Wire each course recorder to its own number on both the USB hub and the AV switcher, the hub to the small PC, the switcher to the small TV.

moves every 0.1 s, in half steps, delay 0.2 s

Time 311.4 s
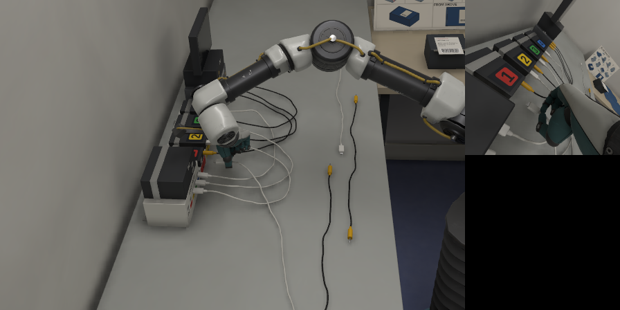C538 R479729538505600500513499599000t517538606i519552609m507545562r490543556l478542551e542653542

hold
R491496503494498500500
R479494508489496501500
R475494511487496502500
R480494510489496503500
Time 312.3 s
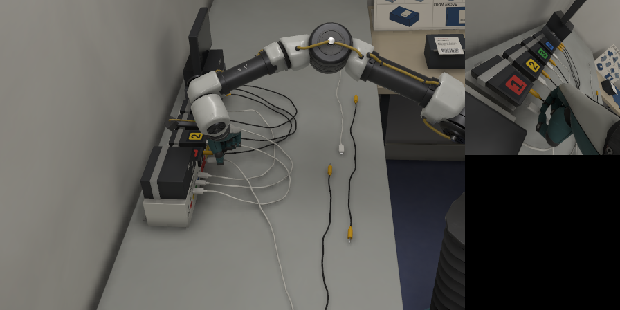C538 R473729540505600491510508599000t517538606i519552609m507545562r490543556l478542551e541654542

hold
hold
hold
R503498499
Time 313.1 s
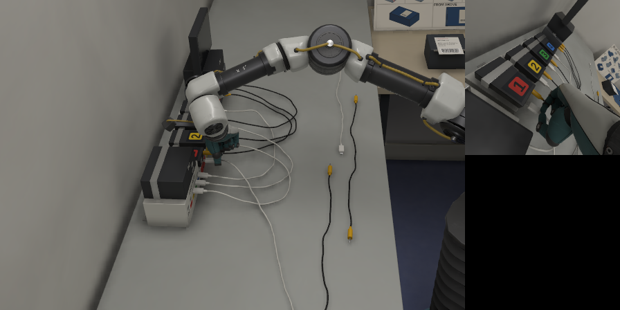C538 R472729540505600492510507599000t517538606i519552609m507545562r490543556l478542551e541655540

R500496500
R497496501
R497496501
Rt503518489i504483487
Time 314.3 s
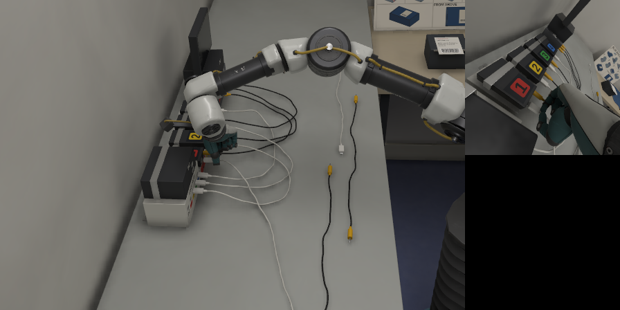C538 R471729540505600492510507599000t517540606i519553609m507545562r490543556l478542551e540655539

R489494501
R489494501
R489496501
R489496501
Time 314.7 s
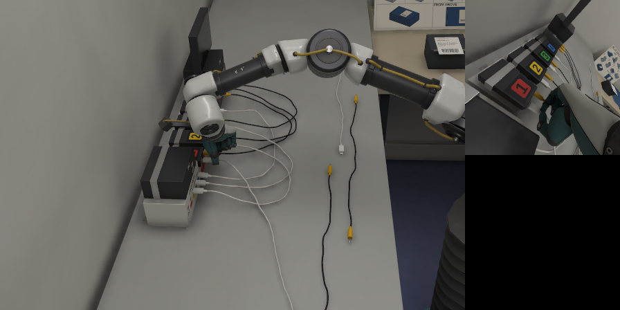C538 R470729540505600492510508599000t516540607i519553609m507545562r490543556l478542551e539655538

R487496500
hold
hold
R487496500
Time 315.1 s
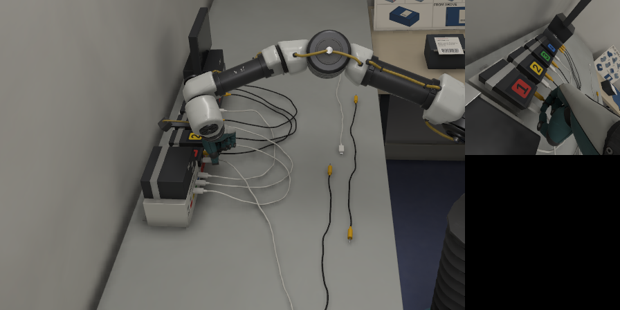C538 R470729540505600492510507599000t516540607i519553609m507545562r490543556l478542551e539656537

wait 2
R485496501
R483496501
R481496500
hold
R483494501
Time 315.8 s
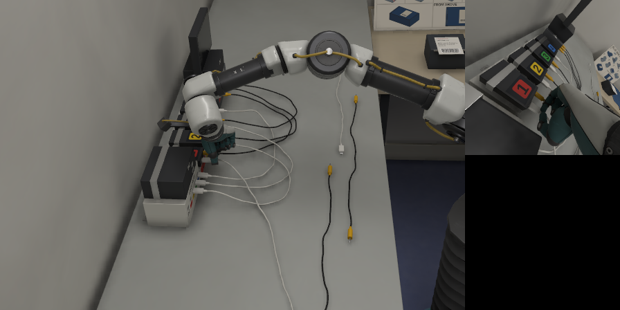C538 R469729540505600492511508599000t516540607i519553609m507545562r490543556l478542551e538656536

hold
R480496502
Rt507528475i508471472
hold
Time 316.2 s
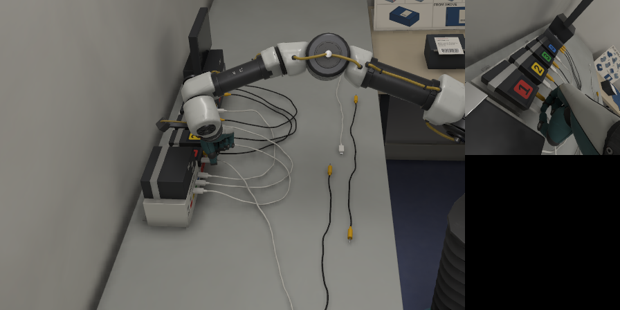C538 R469729540505600492511507599000t516540607i519553609m507545562r490543556l478542551e538656535

R480496502
R479496501
hold
hold
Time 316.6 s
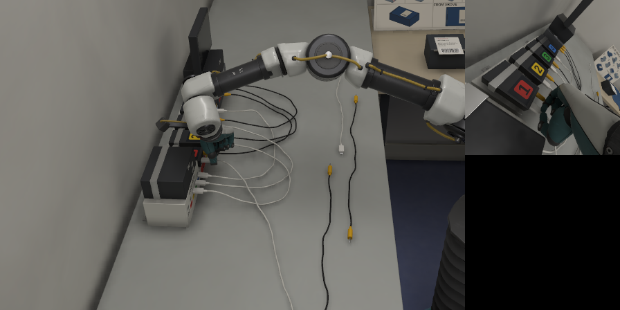C538 R469729540505600492511507599000t515541607i519553609m507545562r490543556l478542551e538657535

hold
R496498499500498500500
R496496501499498502500i508471472
R498494499t507521484i506478480m500499503r500499502l501499501
R503494499t504506495i502494493m500498507r500498506l501497503
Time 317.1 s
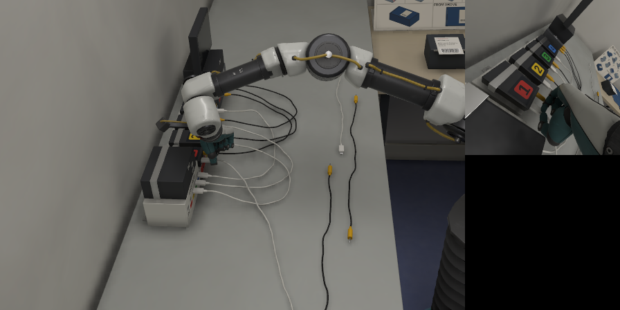C538 R469729540505600492511507599000t515541607i519553609m507545562r490543556l478542551e538656536

R503494497t503493499i499508498m500499509l501498504
R505494497t503490500i499510499m500500506l501498507
Rt502489501i498511500m499501505r500500502l500499505
R508494501t500495501i499509501r500500502
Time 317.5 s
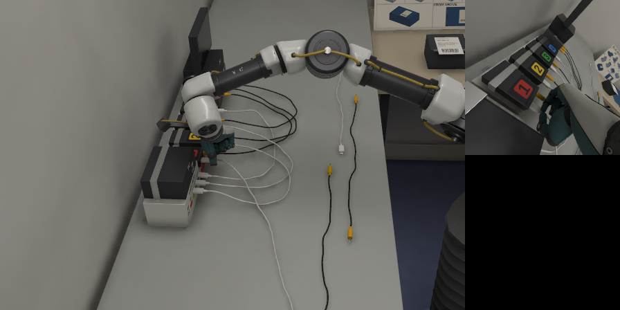C538 R469729539504600492510507599000t518536606i519558607m507543571r490541562l479539556e539655537

Ri499507501m500500502r500500502
R510494501r500500502l500500501
R508484501t500501500i500499501r500500502
R511472499i500497500r500500502
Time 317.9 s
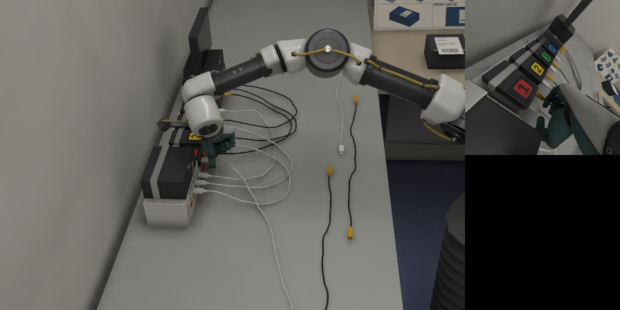C538 R470728540504600492510508599010t518531607i517567608m506544574r490540564l478539559e539655538

R521456499i501496500
R530448497i500497500
R526460498
hold
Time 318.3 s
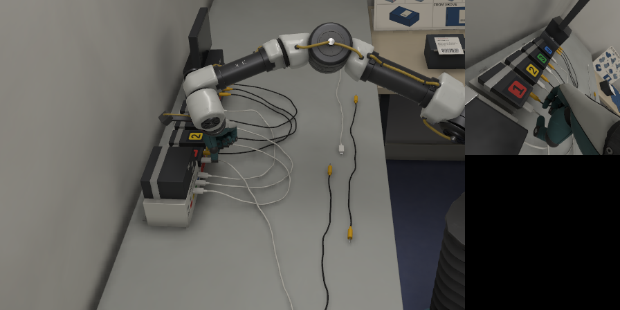C538 R473720539504600492510508599007t518531607i518563608m506544574r490540566l478539560e542652542

hold
hold
hold
R519492485500488500500t500499500i500501500
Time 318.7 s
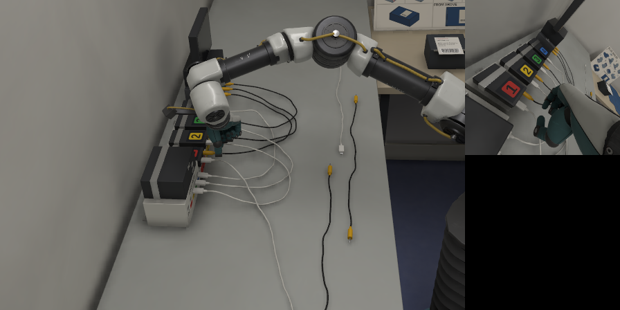C538 R474720539504600492510508599006t518532607i518563608m506544574r490540566l478539560e543651543

R534492467502474501500
R549496446501456503500
R553502433501446503500
R556506425501440503500
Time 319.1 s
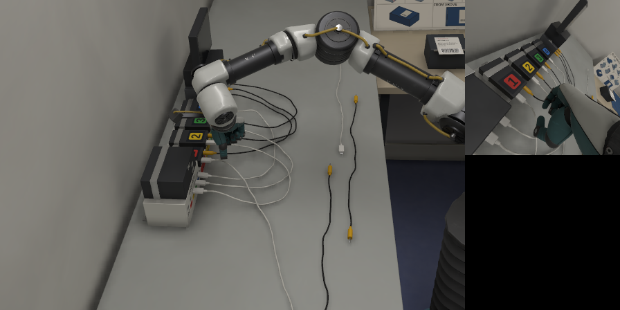C538 R480720532505600494489507599008t518531607i518564608m506544574r490540566l478539560e546649547

R556510425501440503500
R556512425501438503500
R556512425501438504500
R555512427501438504500
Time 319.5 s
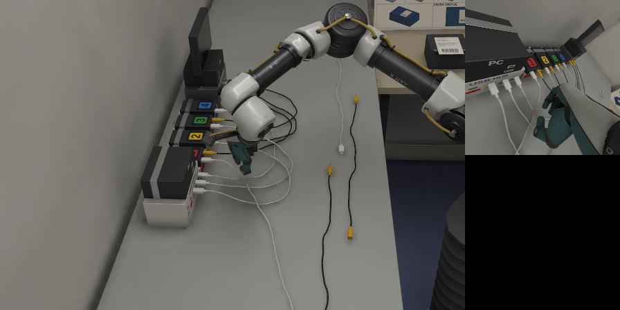C538 R489722519505600497454505588008t518531607i518564608m506544574r490540566l478539560e551649554

R556512425499440504500
R554514425499440504500
R551514426499440504500
R554516425499438504500
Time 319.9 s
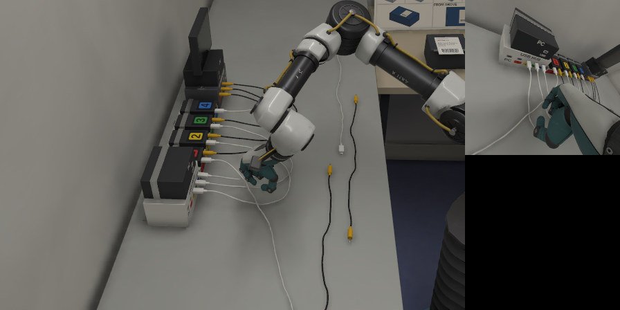C538 R499725504503600499421503562008t518531607i518564608m506544574r490540566l478539560e552648555

R553516427499438504500
R554516425497438503500
R551516428497442503500
R543518438497450501500
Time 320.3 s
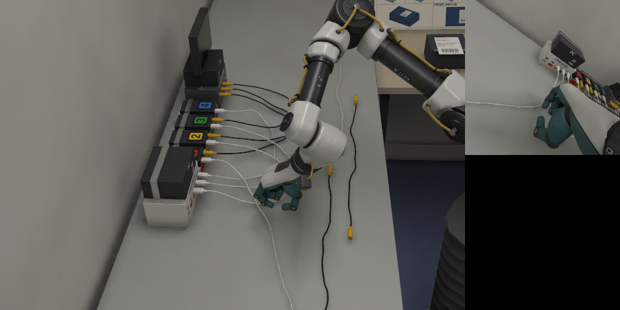C538 R509729489501600500403501523008t518531607i518564608m506544574r490540566l478539560e553641550

R533516450497460501500
R518510470497478501500
R508502488
hold
